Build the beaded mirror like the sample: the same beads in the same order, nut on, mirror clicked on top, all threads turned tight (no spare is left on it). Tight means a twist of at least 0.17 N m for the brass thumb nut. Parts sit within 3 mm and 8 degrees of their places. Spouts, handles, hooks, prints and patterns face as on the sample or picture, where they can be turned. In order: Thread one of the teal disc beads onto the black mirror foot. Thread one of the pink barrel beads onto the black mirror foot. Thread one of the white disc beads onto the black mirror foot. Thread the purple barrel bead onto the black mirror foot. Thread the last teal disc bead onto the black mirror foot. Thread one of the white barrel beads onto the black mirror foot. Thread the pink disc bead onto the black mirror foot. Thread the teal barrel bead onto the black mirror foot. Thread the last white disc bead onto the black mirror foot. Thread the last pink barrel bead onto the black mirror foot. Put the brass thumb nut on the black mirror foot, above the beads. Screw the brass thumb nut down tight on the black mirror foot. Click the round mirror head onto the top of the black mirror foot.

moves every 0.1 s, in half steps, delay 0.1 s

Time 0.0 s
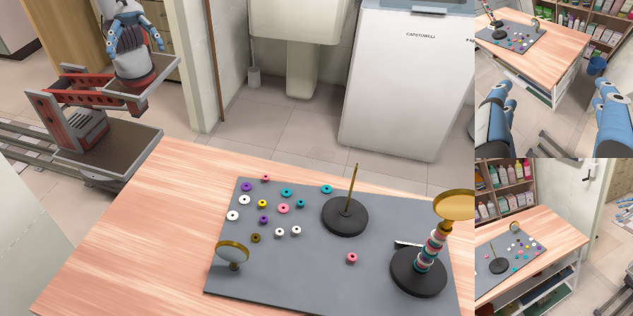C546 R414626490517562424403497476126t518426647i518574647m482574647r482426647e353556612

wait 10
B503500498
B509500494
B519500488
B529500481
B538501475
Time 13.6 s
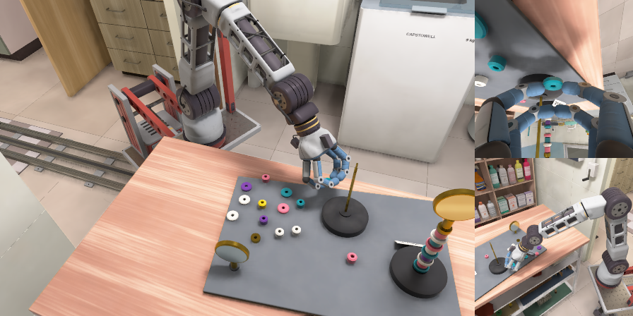C546 R547668386539579452578500563022t518480631i518519631m482509628r482492628e468586486

R495400462500502500500
R493400461500504500500
R495400462
R493400461
R492404455500502500500
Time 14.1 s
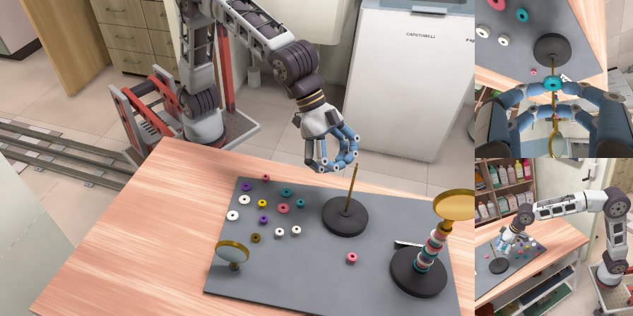C546 R546642376538579451579500561022t518480631i518518631m482510628r482491628e468587483

R491420445500504500500
R491444434
R489472433498502499500t500505497i500492496m500500499r500501499
R492490448498502499500
R495500469i500493497r500500499
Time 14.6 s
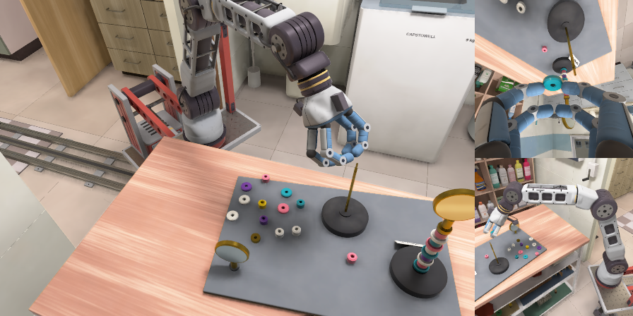C546 R543626361537579451580500559022t518480631i518518631m482510628r482492628e472592471

R498502487i500493496r500499500
Rm500500501
hold
hold
hold
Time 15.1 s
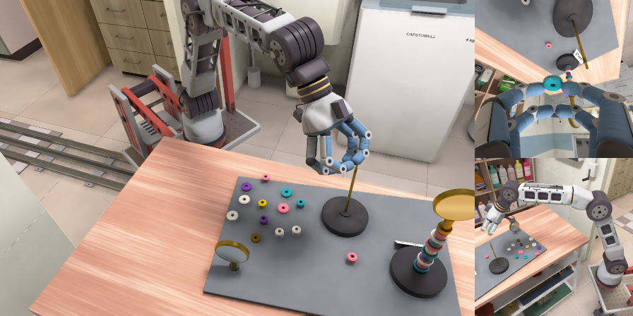C546 R543626358537579450581500559022t518480631i518519631m482510628r482491628e473592470

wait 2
R512500507
R523502516
R539504528
R547504534
R544502531
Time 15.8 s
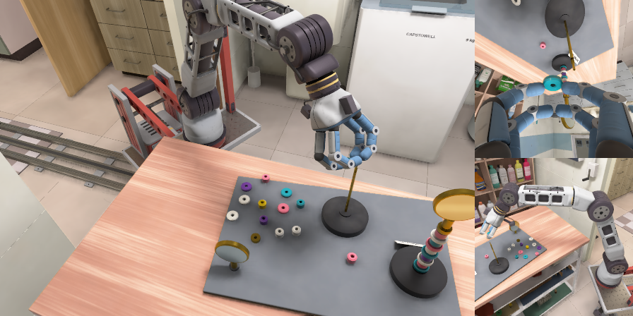C546 R550627364537579450581500559022t518480631i518519631m482510628r482491628e475592472

R529502522
R514502511
R505500503
hold
hold
hold
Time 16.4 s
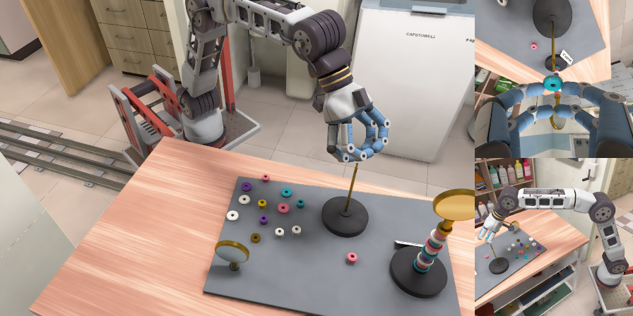C546 R554627367537579450581500559022t518480631i518519631m482510628r482491628e476592473

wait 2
R500504500503500502500
R500508500509500505500
R503512499510500506500
R503514499509500508500
R503516499511500509500
R501514498511500509500
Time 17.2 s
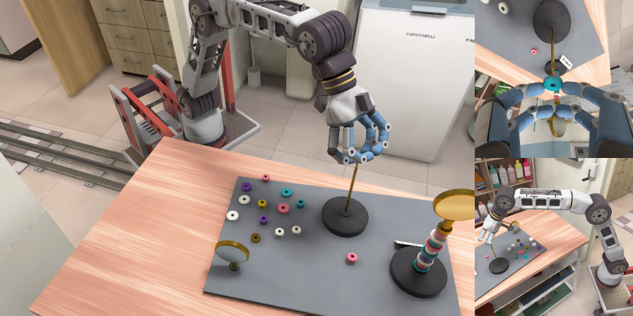C546 R554630367532584456581500559022t518480631i518519631m482510628r482491628e480595468

R501520498
R500524500503500502500
R500530500
R500536500
R500550500
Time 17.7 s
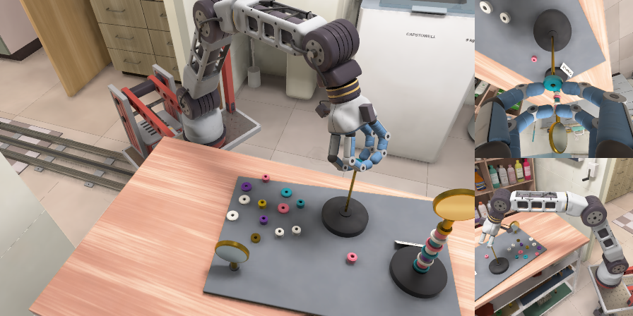C546 R554636367529587460581500559022t518480631i518519631m482510628r482491628e481596467

R499564502i500492496m500500499r500501500
R499578502i500493497
R497582501i500491496m500499499
R497588501t500506497i500490495m500498499r500502499
R497586501t500507497i500489495m500497499r500503499
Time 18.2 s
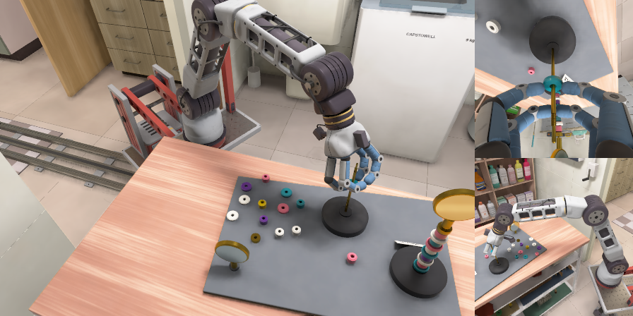C546 R554655367529587460581500559022t518480631i518519631m482509627r482492628e480595468

R499582502t500508496i500487494m500496498r500504498
R500574500t500506497i500490495m500497499
R500554500t500502499i500496499m500500499r500500499
R497534501t500499500i500501500m500502501r500498501
R499514502
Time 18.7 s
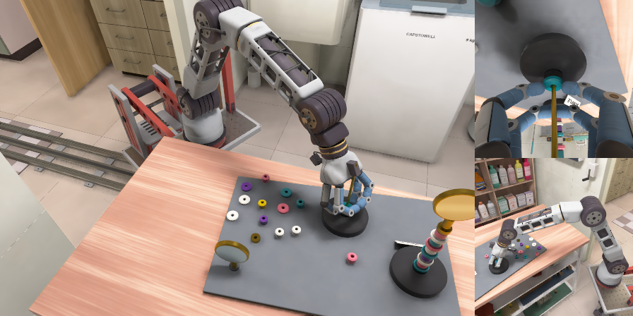C546 R554673367529587460581500559022t518480631i518519632m482507627r482493627e481597466

R500506500t500498500m500502501r500498501
Rt500498500i500502500m500502500r500498500
Rt500496500i500504500m500504500r500496500
Rt500494500i500508500m500510501r500490501
Rt500493500i500509499m500515502r500484502
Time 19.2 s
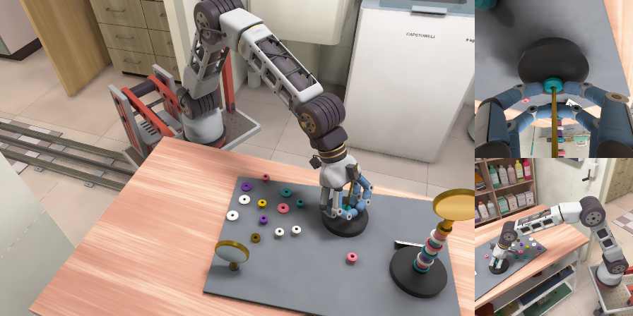C546 R554675367529587460581500559031t518476631i518523631m482513628r482488628e481597466

Rm500514502r500485502
R499500502t500499500i500502500m500509502r500490502
R491498511i500499500
R483492520t500497500m500499501r500501501
R473480526498502499500t500499500i500495500m500497501r500503501
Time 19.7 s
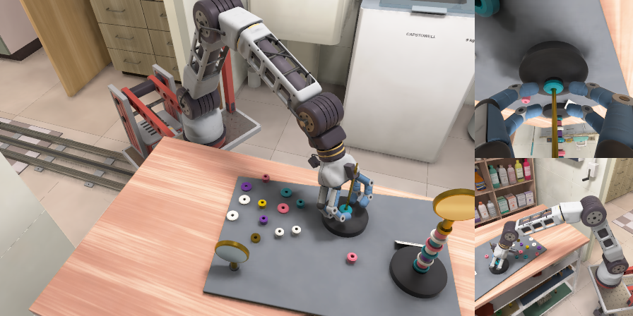C546 R552674369529587460581500559041t518471631i518528631m482526630r482474630e480595468

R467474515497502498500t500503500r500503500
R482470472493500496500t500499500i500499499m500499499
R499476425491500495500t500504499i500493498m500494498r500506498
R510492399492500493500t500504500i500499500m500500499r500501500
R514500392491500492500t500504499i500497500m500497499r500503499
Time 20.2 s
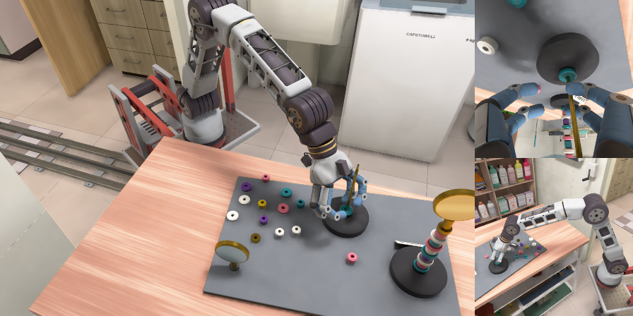C546 R549668359533583455581500559032t518474630i518522629m482521630r482479630e478596464

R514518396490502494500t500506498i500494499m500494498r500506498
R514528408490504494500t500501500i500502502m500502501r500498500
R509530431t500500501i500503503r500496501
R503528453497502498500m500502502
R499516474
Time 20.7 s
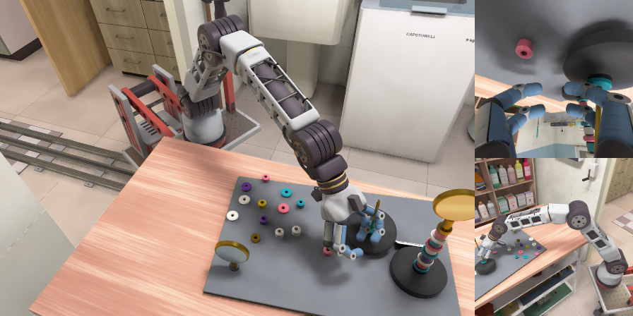C546 R553671340536579450581500559030t518477631i518523631m482528631r482477630e483606451

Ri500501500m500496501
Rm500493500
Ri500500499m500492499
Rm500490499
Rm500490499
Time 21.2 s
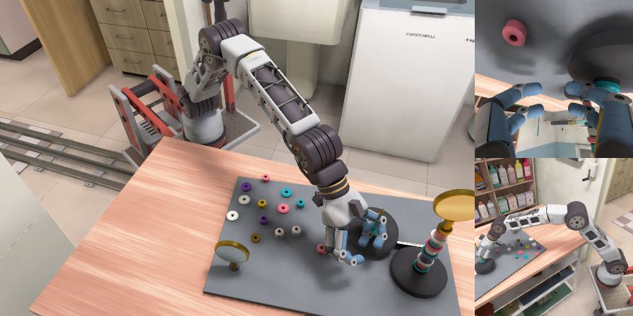C546 R553672339536578450581500558031t518476631i518523630m482528631r482477630e483607450

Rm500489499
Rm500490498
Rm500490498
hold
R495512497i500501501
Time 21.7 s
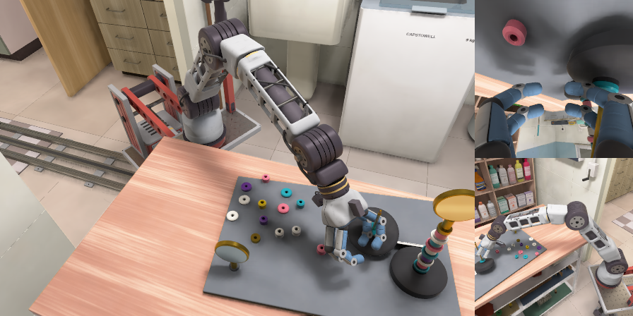C546 R553672339536578450581500558030t518476631i518523630m482524631r482477630e483607450

R487512499502504501500m500492499
R477512503502508501500
R461512507502514501500
R448510513500520500500
R440512518502524501500m500494499
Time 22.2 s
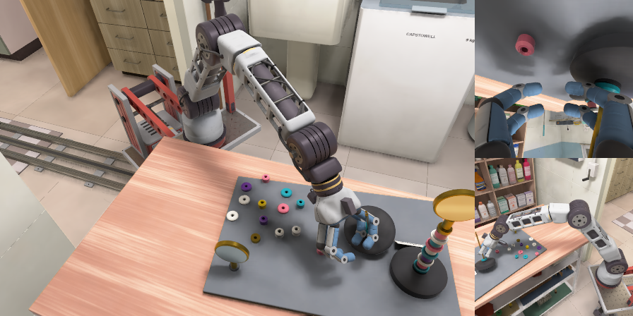C546 R546672340532578446586500550031t518476631i518524631m482522630r482477630e481603454

R442510519502522501500
R454510514502518501500m500496499
R469508509499512502500
R484506504m500498500
Rm500499500
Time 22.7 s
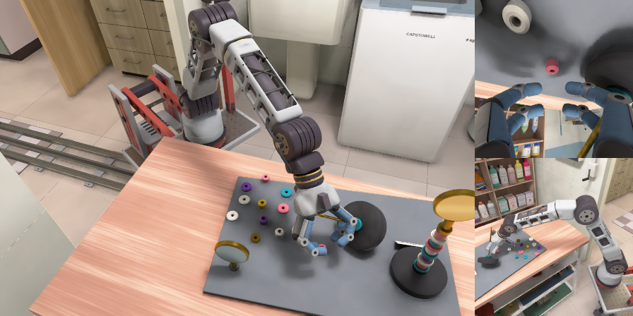C546 R536673343524578443592500538031t518476631i518524631m482520630r482477630e477599459

R497506501
Rm500499500
Rm500501500
hold
hold
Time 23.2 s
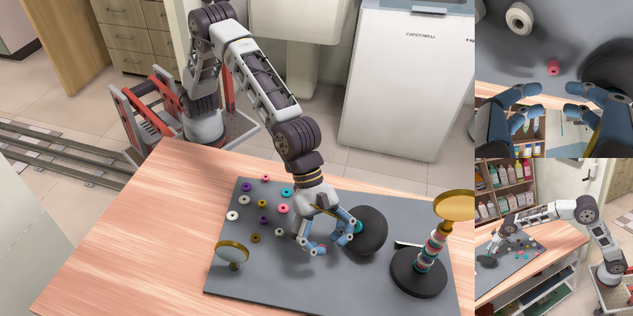C546 R536673343523579443593500538031t518476631i518524631m482522630r482477630e477599459

R499516502m500500501
R498526503m500499500
R498536503m500499500
R499540502t500502500i500498500m500499500r500501501
R499542502r500502501
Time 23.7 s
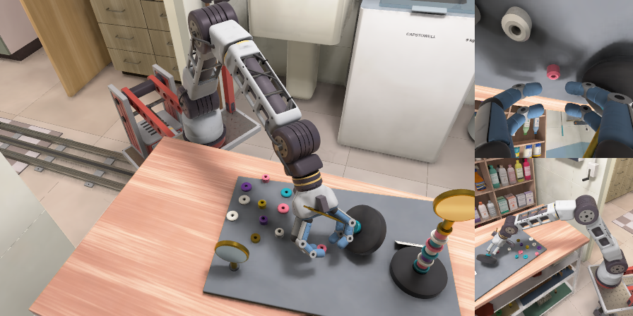C546 R536676343524579443593499537030t518477631i518524631m482525631r482477631e478599458

R498536503t500502499i500496498m500495498r500503499
R498528503t500504498i500493497m500492497r500506497
R499526502500498504500t500504498i500493497m500491497r500506497
Rt500504499i500494498m500492498r500506498
Ri500497499
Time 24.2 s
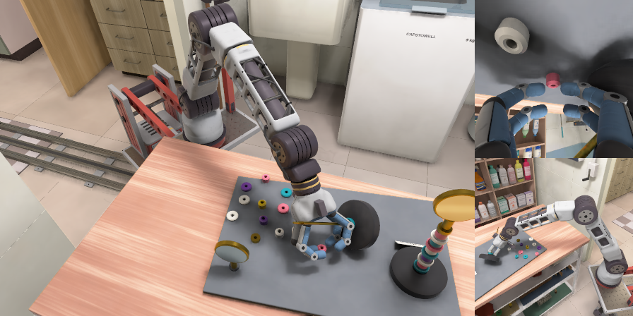C546 R536679344525579444593497538017t518482629i518516628m482520628r482484628e477600457

Ri500499500m500495500r500501500
Rt500501500i500499500m500495500r500501500
Rt500501500m500494499r500502500
Rt500504499i500496499m500492498r500505499
Rt500505499i500494499m500491498r500505499
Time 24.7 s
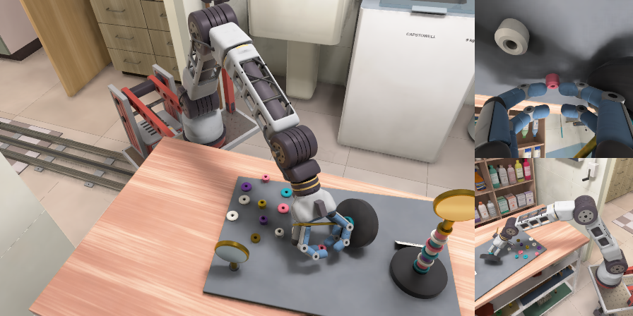C546 R536679344526579444592497538015t518483629i518515628m482517628r482487628e477600457

Rt500506498i500493498m500491498r500505498
Rt500507497i500491497m500492497r500505498
Rt500508497i500490497m500493498
Rt500508496i500489496m500494498r500504499
hold
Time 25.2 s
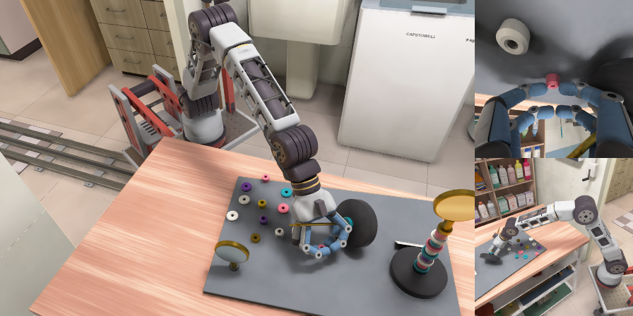C546 R536679344525579444592498538014t518484631i518514628m482508626r482494626e477600458

hold
hold
R500506500
R500490500
R501464498
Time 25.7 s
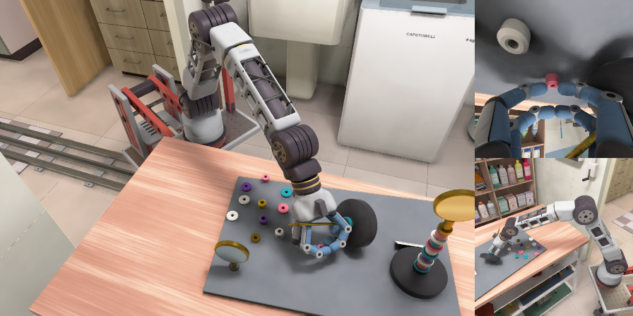C546 R536678344524579444592499538009t518485630i518511628m482508626r482494626e478600458

R501436498497496501500t500510496i500490496m500494499r500504499
R501412503498492499500i500495499m500493498r500505499
R501404503500490500500t500505499i500495499m500493498r500506498
R501432503t500497503i500506505m500504504r500495504
R499476502t500497503i500505504m500504504r500495504
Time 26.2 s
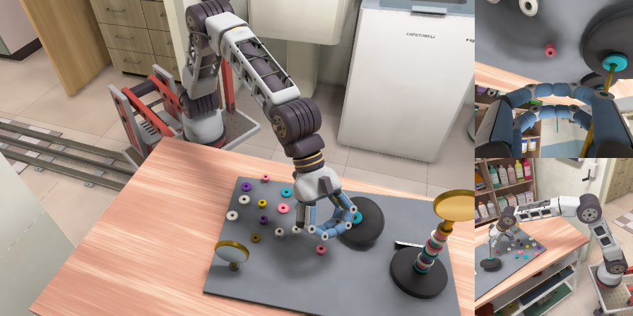C546 R537658344526579444590501543000t518492628i518505627m482507628r482494627e476597461

Rm500504504
R500500500500500500500
hold
hold
Rm500499500
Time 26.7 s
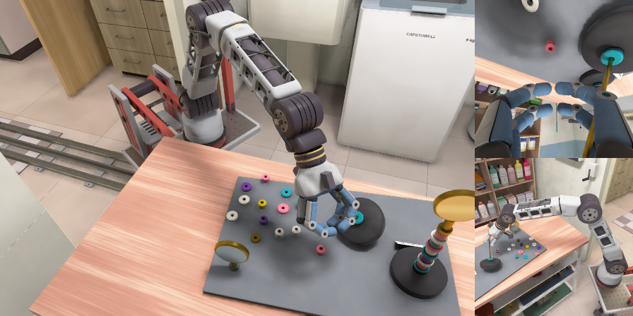C546 R537658344525579444591501542003t518490630i518510630m482512632r482490630e476597461

Rm500498499
hold
Rm500497499
R500500500500500500500m500497499
R503500502498500503500
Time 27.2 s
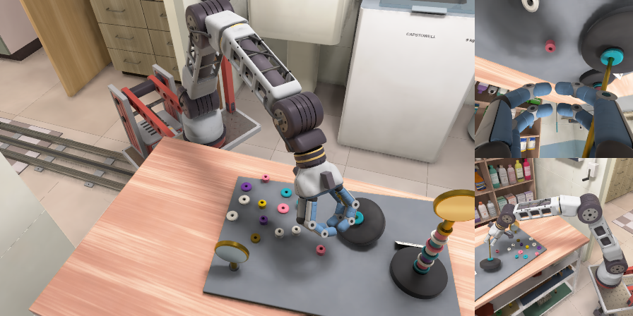C546 R537658344525579444591502542004t518490630i518510630m482511631r482490630e476597461

R509498505498498508500m500497499
R512496507497498510500
R514496508494500513500m500498499
R515494509493500515500
R520494510492500516500
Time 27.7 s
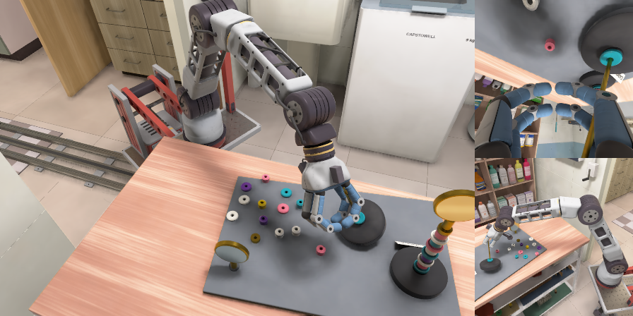C546 R540656346517578440590513542004t518490630i518510630m482510631r482490630e479597463

R520494510491500518500
R523494512490500520500m500499499
R522496513490500520500
R522496513490498520500
R522498511490498520500
